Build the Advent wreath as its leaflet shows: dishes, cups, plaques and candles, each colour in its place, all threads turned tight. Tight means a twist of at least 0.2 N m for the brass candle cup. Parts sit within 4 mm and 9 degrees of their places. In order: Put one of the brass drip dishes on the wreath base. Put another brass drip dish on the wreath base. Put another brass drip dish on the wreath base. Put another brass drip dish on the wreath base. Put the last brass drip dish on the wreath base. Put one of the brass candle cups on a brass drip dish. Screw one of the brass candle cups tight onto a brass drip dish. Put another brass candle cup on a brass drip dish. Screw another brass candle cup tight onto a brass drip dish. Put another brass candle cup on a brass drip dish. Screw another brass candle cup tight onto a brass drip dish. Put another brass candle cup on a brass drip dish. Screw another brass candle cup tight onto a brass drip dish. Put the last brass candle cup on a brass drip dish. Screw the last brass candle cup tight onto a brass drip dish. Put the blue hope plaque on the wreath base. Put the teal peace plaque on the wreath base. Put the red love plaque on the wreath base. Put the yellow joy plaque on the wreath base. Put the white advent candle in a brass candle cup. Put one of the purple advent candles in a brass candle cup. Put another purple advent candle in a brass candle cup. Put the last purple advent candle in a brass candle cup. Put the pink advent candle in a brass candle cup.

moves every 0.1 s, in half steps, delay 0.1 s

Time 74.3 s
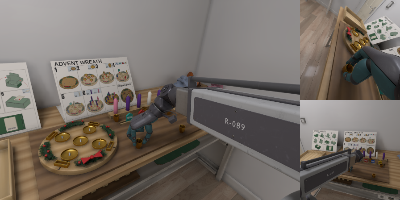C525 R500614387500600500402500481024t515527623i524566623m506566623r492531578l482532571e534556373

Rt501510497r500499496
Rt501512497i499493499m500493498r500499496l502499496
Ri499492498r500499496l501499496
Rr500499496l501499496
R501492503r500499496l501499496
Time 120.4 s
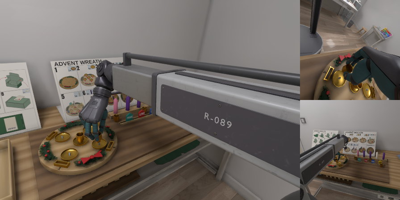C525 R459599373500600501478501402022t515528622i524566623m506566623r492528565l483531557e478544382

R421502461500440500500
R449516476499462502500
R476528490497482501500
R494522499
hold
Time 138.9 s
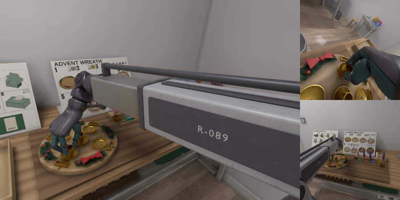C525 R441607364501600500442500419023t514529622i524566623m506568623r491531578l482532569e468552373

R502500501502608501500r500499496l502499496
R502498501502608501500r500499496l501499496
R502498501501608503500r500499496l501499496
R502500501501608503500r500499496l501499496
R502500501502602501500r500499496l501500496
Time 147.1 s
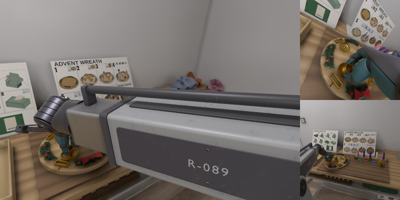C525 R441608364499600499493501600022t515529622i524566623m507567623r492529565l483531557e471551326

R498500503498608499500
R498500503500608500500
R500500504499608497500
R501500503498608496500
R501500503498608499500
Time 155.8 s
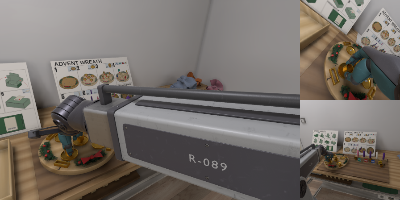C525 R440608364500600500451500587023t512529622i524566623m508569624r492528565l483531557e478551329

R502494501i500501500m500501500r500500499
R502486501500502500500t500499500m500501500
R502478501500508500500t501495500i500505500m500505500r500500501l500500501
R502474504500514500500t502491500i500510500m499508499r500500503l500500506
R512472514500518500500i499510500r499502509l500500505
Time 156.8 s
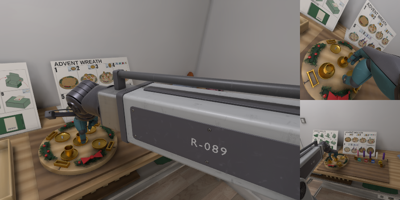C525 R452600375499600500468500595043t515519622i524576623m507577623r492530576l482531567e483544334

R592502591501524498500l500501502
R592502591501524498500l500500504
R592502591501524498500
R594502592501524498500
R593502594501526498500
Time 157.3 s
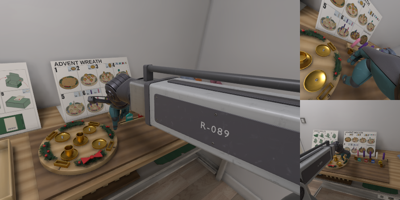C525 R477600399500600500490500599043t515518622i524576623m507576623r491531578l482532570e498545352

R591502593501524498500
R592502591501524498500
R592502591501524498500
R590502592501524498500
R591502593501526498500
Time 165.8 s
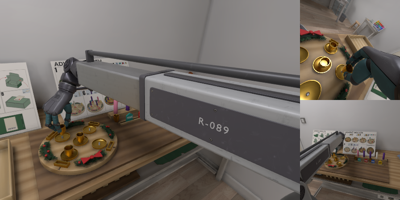C525 R425602386500600500461500408022t515528622i524565623m506567622r492528564l483531556e450548396

Rl500500501
Rr499501499
Rm500497499
hold
hold
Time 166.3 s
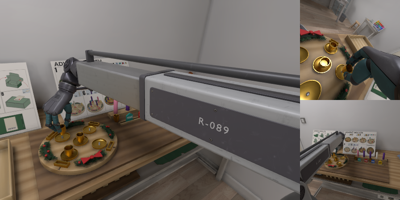C525 R425602386500600500461500408023t515528622i524565623m507567623r492529564l483531557e450548396

R500500500
R498502499
R498506499
R500506500
R500506500
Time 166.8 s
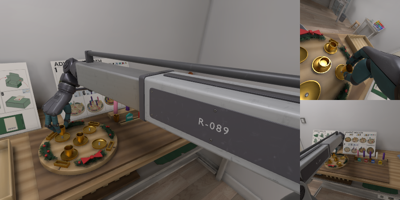C525 R425603386500600500461500408023t515528622i524565623m507567623r492529564l483531557e450548395

R502506501
R502506501
R501506503
R501506503
R502508501
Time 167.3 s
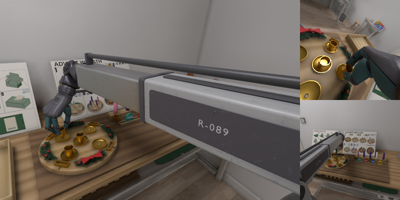C525 R425605386500600500461500408023t515528622i524565623m507567623r492529564l483531557e449550395

R502508501t501510497i499494499m500496499
R502506501t502511497i498493499
R502504501t502512497m500495499
Rm500496498
hold
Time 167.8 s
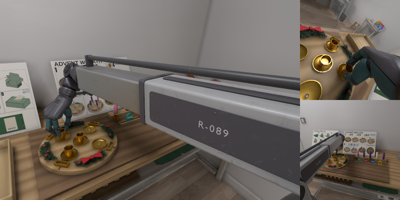C525 R425607386500600500461500408023t515528622i523565623m507567623r492529564l483531557e450552395

hold
R499502502500544500500
R499502502500588500500
R502500501500604500500
R502502501500604500500
R500502500499606502500
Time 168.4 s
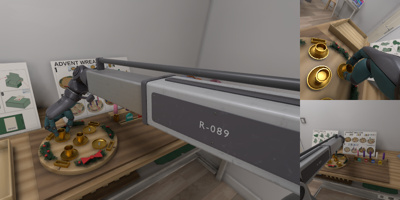C525 R425607386501600500415501447023t516528622i523565623m507567622r492529564l483531557e461552388

R500500500501606503500
R500500500502604501500
R502502501502604501500
R500502500502600501500
R500502500502598501500
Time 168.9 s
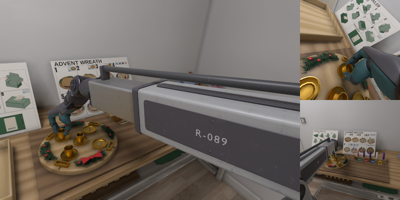C525 R425607385501600499409501540023t515529622i523566623m507567622r492529564l483531557e470551364

R500502500502596501500
R499502502502598501500
R499502502501602498500
R499502502501604498500
R501502503501604498500
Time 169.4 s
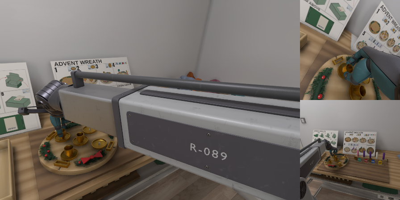C525 R424607386500600499477501597023t514529622i523566623m507568622r492529564l483531557e457551348

R501502503501604498500
R501502503499606497500
R501502503498606499500
R501502503498608499500
R502502501498604499500
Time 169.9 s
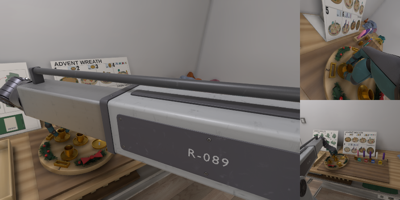C525 R424607386499600501568501574023t515529622i523566623m507568622r492529564l483531557e433552350

R502502501498574496500
R500502500498534496500
hold
hold
R502500501500500500500
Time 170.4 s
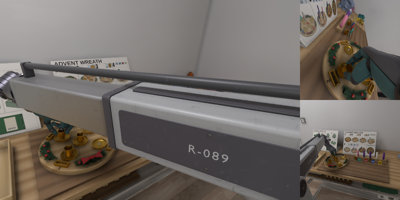C525 R424607386500600501592500538023t515529622i523566623m507568622r492529564l483531557e421552359

hold
hold
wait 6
R502500501500498500500t501507498i500495499m500497500r500500499
R502502501498496499500t500501500i500499500m500499500r500500499
R500502500498494499500t500499500i500501500m500501500r499500500
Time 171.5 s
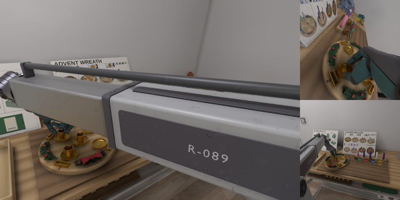C525 R425607386500600501592499539023t515529622i523566623m507568622r492529564l483531557e422552359

R499500502497484501500r499500500
R500498500499452502500t500499500i499501500m500501500r500500499
R500498500500418500500t500499500m500501500r500500499
R503498499502402501500t500496500i500504500m500504500
R502498501502398501500t500496500i500506499m500506500r500500504l500500502
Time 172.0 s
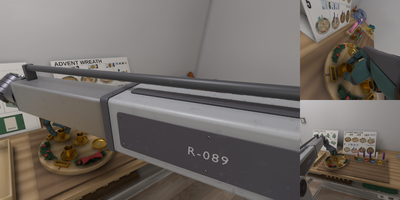C525 R424607386500600499573500568027t515527622i523569623m507569623r492529565l483531557e428552353

R503498499502396501500t500496500i501505499r500499506l500500509
R502498501502398501500t500498500i501502500m499501500r500501509l500500506
R503498502502396501500i501499500l500501508
R504498500502396501500m500498500
R504498500501398503500i500499500r499502504l500501506
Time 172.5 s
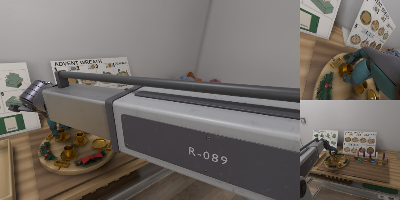C525 R424607385501600499487501599036t515523622i524574623m506574623r492529573l482531564e452551346

R503498502501400503500m500499500r499501503l500501502
R504498505501400503500l500501502
R503498507499402502500l500501502
R503498507499400502500
R503498507499400502500
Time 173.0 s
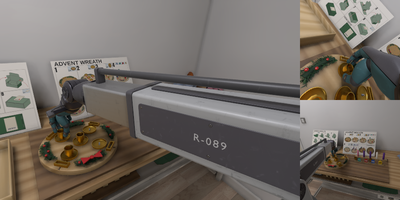C525 R425607385502600500412501547035t515523622i524573623m506573623r491531578l482532569e469551359

R501498505499398502500
R501498505499398502500
R502498504497398501500
R501498505498398499500
R500498504498396499500
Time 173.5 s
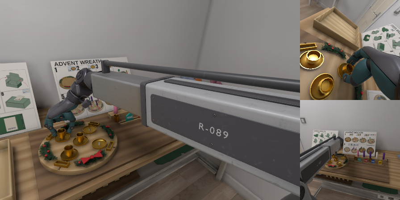C525 R425607385500600501410501457035t515523622i524573623m506573623r491531578l482532570e465551383

R500498504498402499500
R501498503498436499500
R501498503497474498500
hold
hold
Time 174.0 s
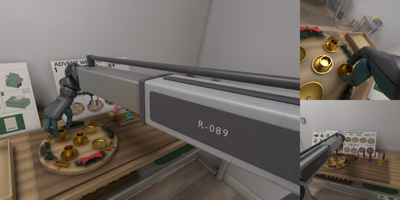C525 R425607386500600500456500410035t515523622i524573623m506573623r491531578l482532570e451552395

hold
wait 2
R502500501t500504500i500496500m500497500
Rt500505500i500495500m500494500
R502500501t500505500i500494500m500491500
R502500501502506501500t500505500i500494500m500496500
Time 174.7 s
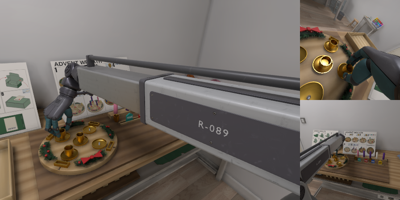C525 R425607386501600500456500410028t515526622i524569623m506569623r491531578l482532570e451552395

R502500501502542501500t500504500i500494500m500501500
R502500501499582502500t500502499i500498499m500498499
R503500499499600502500t501506498i499497499m500494498r500500498l501500499
R502500501499604502500t502510496i498495498m500491497r501499496l501499496
R502498501501604503500t502511496i499494498l502499496
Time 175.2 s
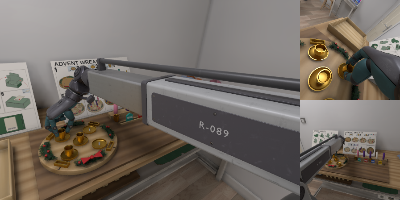C525 R425607385501600500413501450023t515529622i524566623m506568623r491531577l482532569e462552387

R502498501502604501500t502510497i499494499r500499496l502499496
R500498500502602501500r500499496l501500496
R500498500502604501500r500499496l501499496
R500498500502604501500r500499496l501499496
R500498500502600501500r500499496l501500496
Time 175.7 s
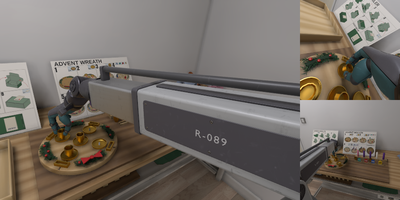C525 R425607385501600499410501543022t516530621i524566623m507568623r492529572l484531562e470551364

R500500500502598501500
R498500499502598501500t500509497r500499496l500500498
R500498500500600500500r500499496l500500498
R499498502501604498500
R499500502501604498500
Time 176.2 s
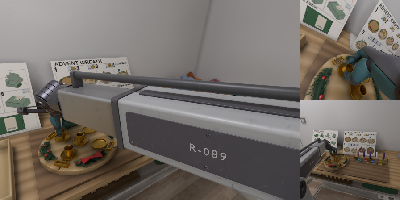C525 R425607385499600499480501598022t515530621i524566623m507568623r492528567l484531557e457551347

R499500502501604498500r500501498
R501498503499604497500
R501498503498604499500
R501500503498602499500r500501497
R501500503498600499500
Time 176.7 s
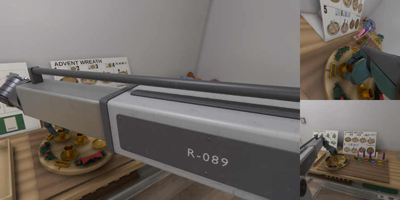C525 R424607386499600500570501571022t515529621i524566623m507567623r492528565l484531556e432552350

R501498503499568497500
R500498500499528497500
hold
hold
R502498501497496501500t501508498i499495499m499494499
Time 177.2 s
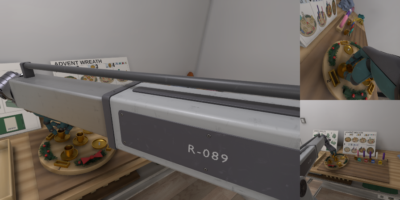C525 R424607386500600501593499538022t515529621i524565623m507567623r492529564l484531556e421552359

R502498501497494501500t501504499i499498499m500498499r500500499
R500498500500492500500t499500500i500501500m500501500r500500501l501500500
R500498500500484500500t500499500r499500500l501500500
R500500500500452500500i500501500m500501500r500500499l499500500
R501500498502418501500t500499500r500500499l499500500
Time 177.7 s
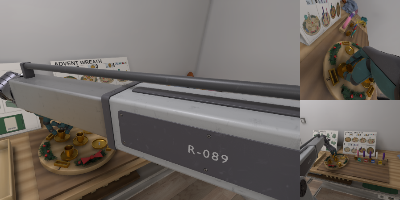C525 R424607386500600500587500548025t515528622i524567623m506569623r492529565l484531556e422552358

R503498499502402501500t500497500i500502500m500502500
R503498499500396500500t500496500i500503500m500504500l501500500
R502498501500398500500i500503500
R502498501502396501500i500504500m500501500r500500503l501499504
R502498501501396503500t500499500i500502500l500499507
